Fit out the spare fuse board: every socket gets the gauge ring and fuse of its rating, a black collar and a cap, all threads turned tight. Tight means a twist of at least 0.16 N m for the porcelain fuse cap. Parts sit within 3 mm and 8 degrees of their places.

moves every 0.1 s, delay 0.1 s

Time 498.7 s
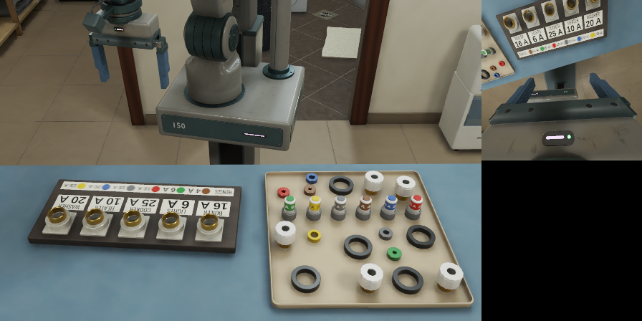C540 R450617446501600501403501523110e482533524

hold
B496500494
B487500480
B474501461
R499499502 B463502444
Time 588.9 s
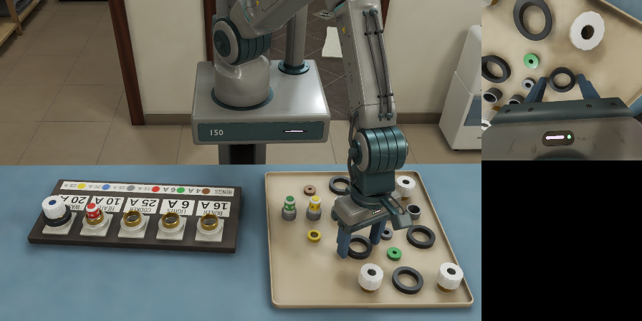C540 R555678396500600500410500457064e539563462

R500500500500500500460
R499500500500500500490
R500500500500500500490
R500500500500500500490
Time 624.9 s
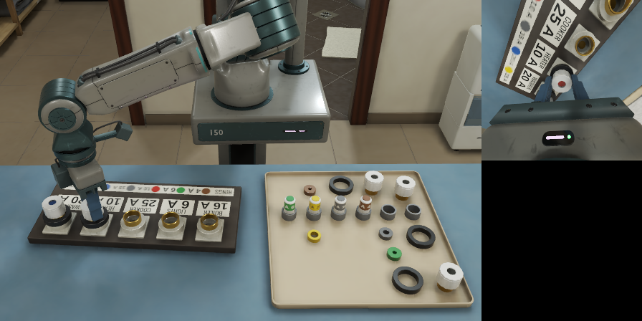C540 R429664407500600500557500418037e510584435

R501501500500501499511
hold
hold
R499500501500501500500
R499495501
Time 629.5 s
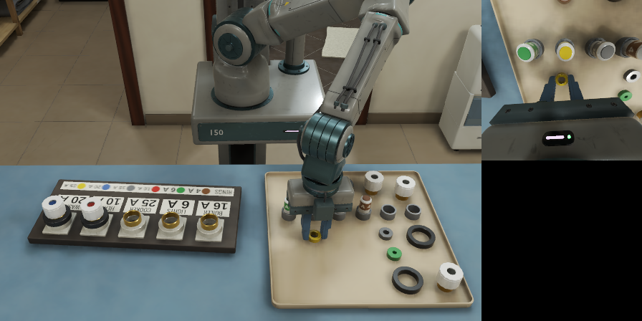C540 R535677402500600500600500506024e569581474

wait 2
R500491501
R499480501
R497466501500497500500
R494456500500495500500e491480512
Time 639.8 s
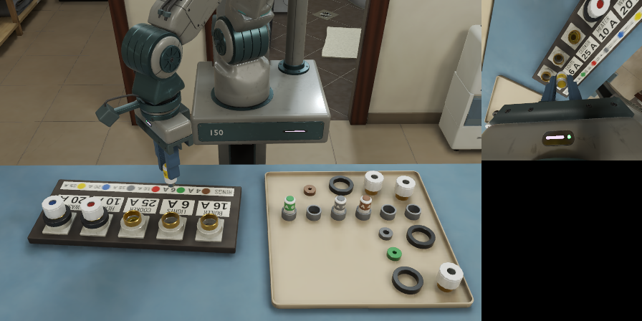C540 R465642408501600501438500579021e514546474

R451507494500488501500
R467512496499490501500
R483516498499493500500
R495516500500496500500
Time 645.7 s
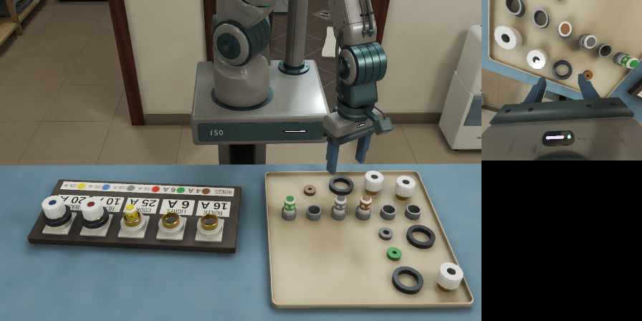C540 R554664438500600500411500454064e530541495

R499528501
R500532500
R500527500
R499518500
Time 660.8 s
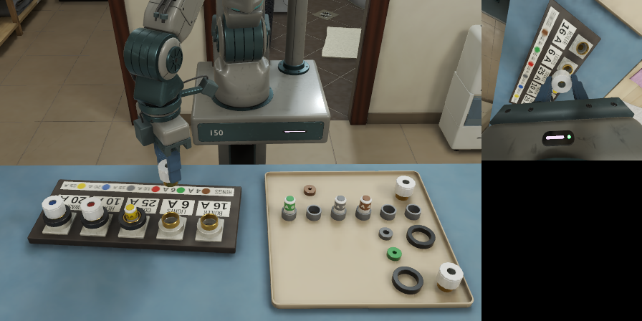C540 R465644410500600500555500416036e500541480

R452506490500494500500e481513477
R467512493500495500500
R482517496499496501500
R494517498499498501500
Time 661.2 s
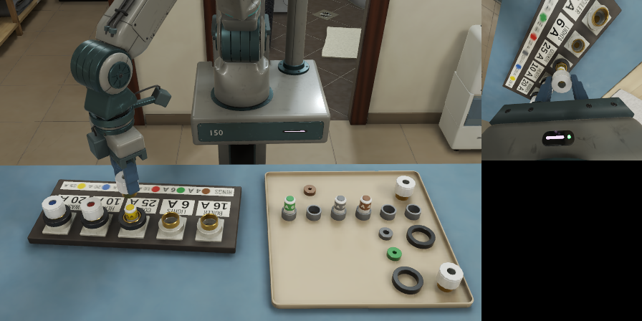C540 R448648406500600501561500421036e494547471

R499513500
R501507500
R501503500
R500500500
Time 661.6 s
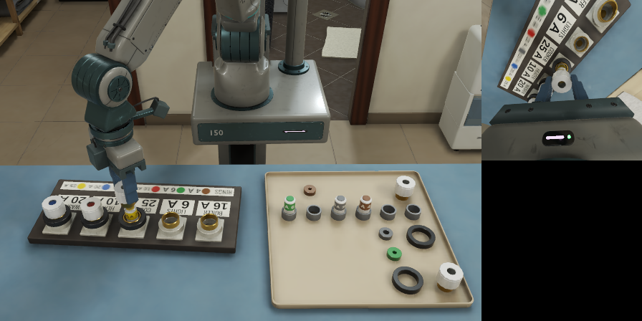C540 R448653406500600500562500421036e492548468

hold
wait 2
R501504500e495500501
R501509500e493501500
R501513500e492503498
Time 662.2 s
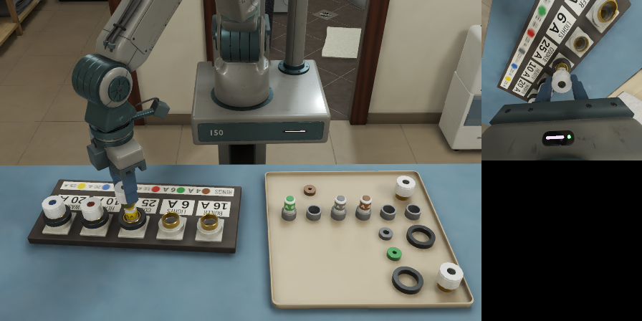C540 R448653406500600500562500421036e492548468

R501514500e493503496
R500513500e493503496
R499511501e493503497
R500509500e494503498
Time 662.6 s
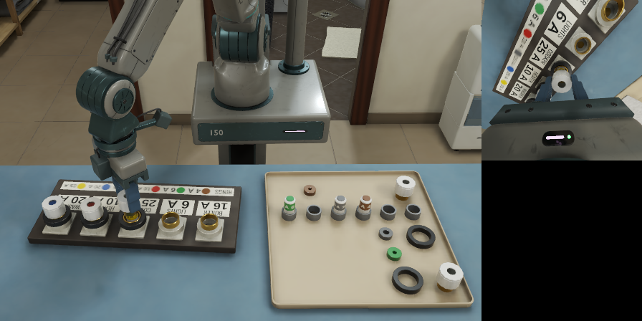C540 R448658406500600500562500421036e489549467

R500507500e494502499
R500505500
R500504500500504500500
R500502500500522500500
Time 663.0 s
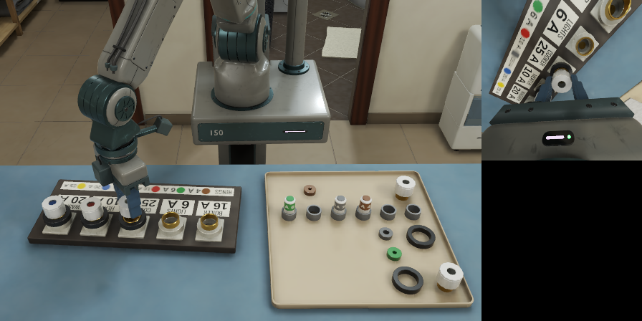C540 R448662406500600500562500421036e486550466

R500501500500543500500
R500501500500555500500
R500501500500558500500e516505490
R500501500499558499500
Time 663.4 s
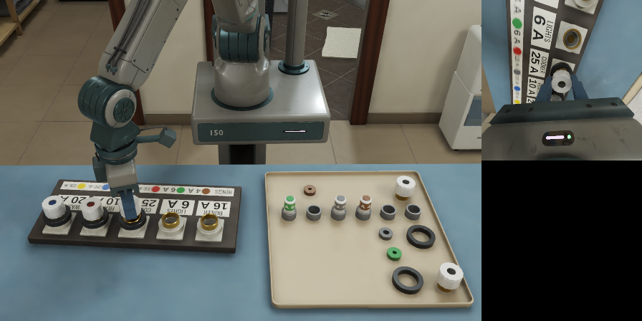C540 R448662406500600500517500401036e489551464

R500501500499558499500
R500501500499558500500e517507490
R500501500500558500500
R500501500500558500500
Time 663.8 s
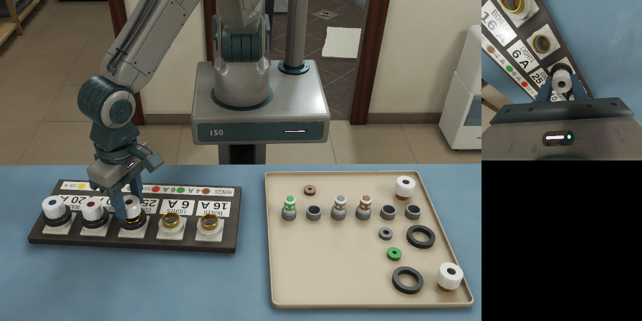C540 R448662406500600500441500420036e496553461

R500501500499558500500e518508489
R500501500499558500500
R500501500499558500500
R500501500500558499500e518512488
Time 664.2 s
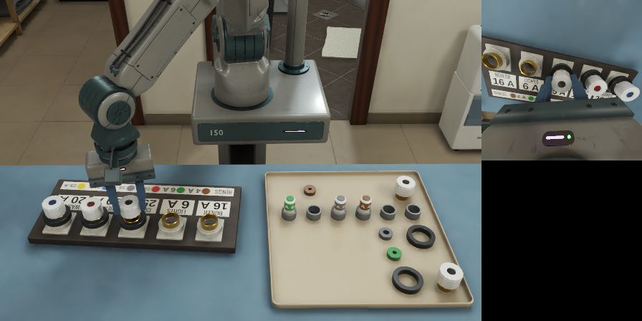C540 R448662406500600500401500488036e503556457

R500501500499558499500
R500501500499558500500
R500501500499558500500e517515488
R500501500499557499500
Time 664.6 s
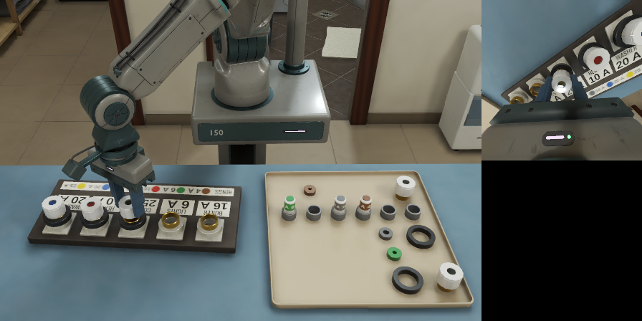C540 R448662406500600500423500564036e510561452

R500501500499557499500
R500501500499558499500e516518487
R500501500499558500500
R500501500499558500500
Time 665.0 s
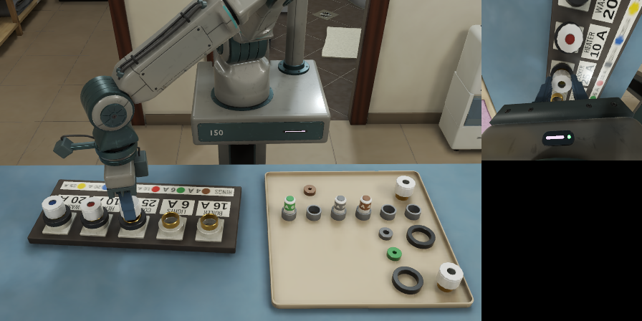C540 R448662406500600500492500600036e517568448

R500501500499557500500e514520489
R500501500499557500500
R500501500500558500500
R500501500500558500500e511521490
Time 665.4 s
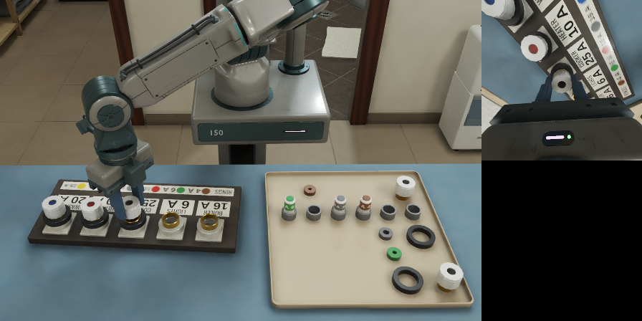C540 R448663406500600500567500574036e522575443

R500501500500557500500
R500501500500557500500
R500501500500558500500e509520491
R499501500500558500500
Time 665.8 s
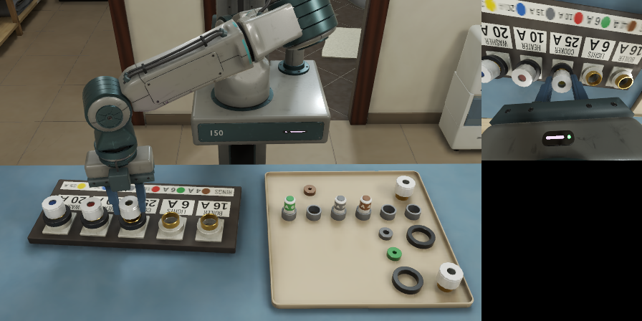C540 R448663406500600500600500503036e526583440

R499501500500557500500e508524491
R499501500499557500500e508526491
R500501500499554500500
R500501500500535500500
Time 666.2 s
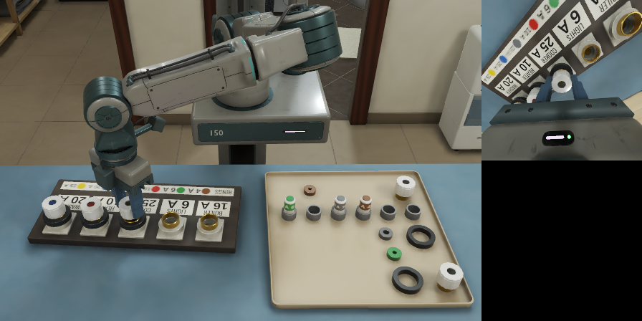C540 R448663406500600500571500430036e529592436

R500501500500514500500
hold
hold
R500501500500500500512
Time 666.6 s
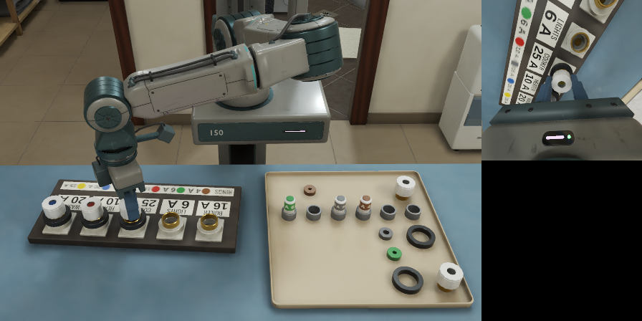C540 R448663406500600500546500411036e530595435

hold
hold
hold
R500499500500496500500
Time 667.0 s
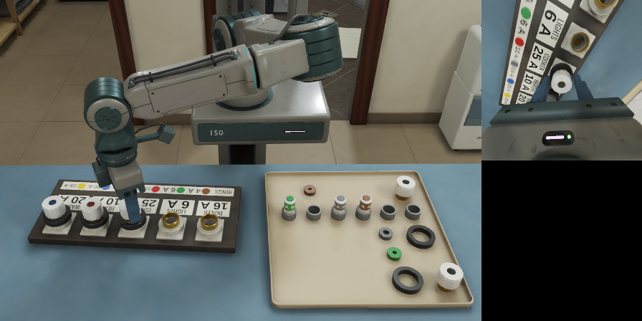C540 R448663406500600500546500411048e530595435

R500500500500477500500e499496501
R499500500500456500500
R499500500500445500500e496485505
R500499500500443500500
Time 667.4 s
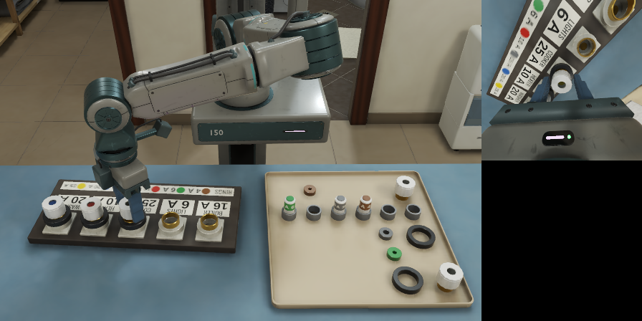C540 R447663406500600500570500429048e529593436

R500499500500442500500e496484507
R500499500500442500500
R500500501500442500500e494483507
R500500500500442500500
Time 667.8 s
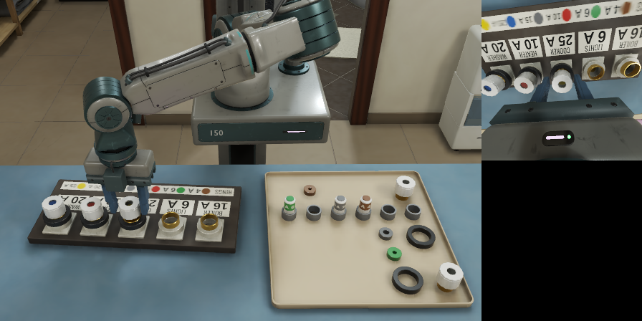C540 R448663406500600500600500502048e527586438

R500500500500442501500
R500500500500442501500e491481509
R500499500500442500500
R500500500501442500500e488482509
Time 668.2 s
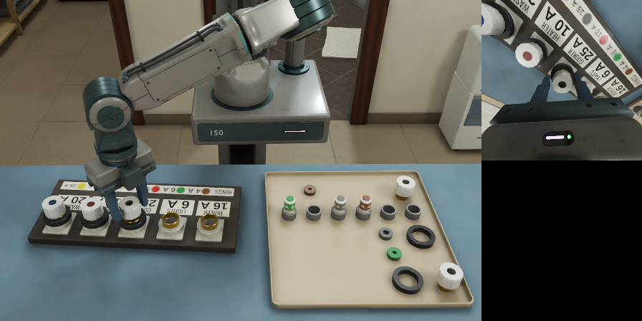C540 R448663406500600500567500574048e524578442

R499499500500442500500
R500500500500442500500e488483510
R500499500500442500500
R500500500500442501500
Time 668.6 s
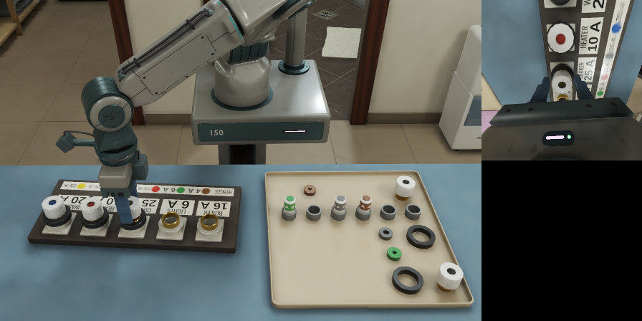C540 R448663406500600500492500600048e518570446

R500499500500442501500e485483512
R500500500501442500500
R500500500501442500500
R500500500500442500500e484486511
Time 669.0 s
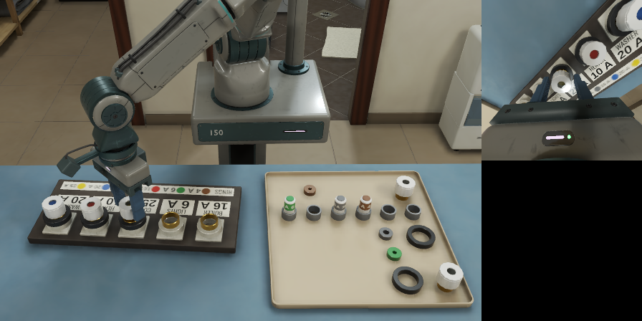C540 R448663406500600500421500562048e512563451

R500499501500442500500
R500500500500442501500
R499499500500443501500
R500499500500443500500e485491510
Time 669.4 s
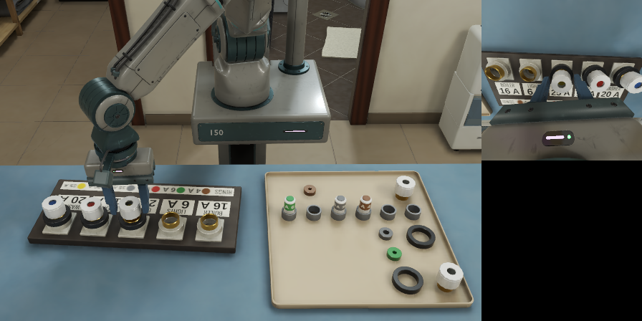C540 R448663406500600500401500485048e505558455

R501499500501442500500
R501500500501442501500
R500500500500442501500
R500500500500442500500e484494509
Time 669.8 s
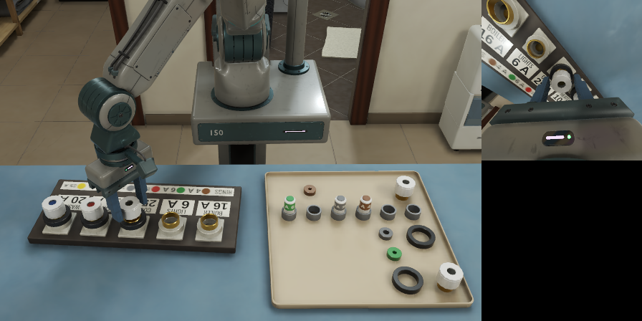C540 R448663406500600501443500418048e498554459

R500500500500442500500
R500500500500442500500
R500499500500442500500
R499500500500446500500
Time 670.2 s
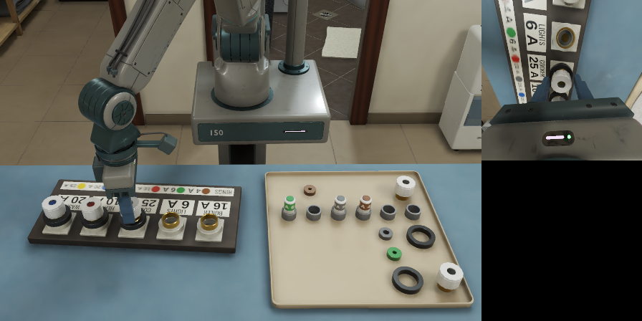C540 R448663406500600500521500402048e491552463

R500500500500465501500
R500500500
R501499500500498500500e496499502
R500500500
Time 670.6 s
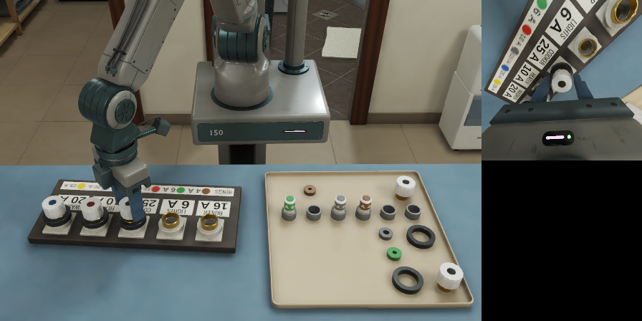C540 R448663406500600500567500426048e487551466

R499500500500500500460
R500500500500500500460
R500500500500501500464
hold
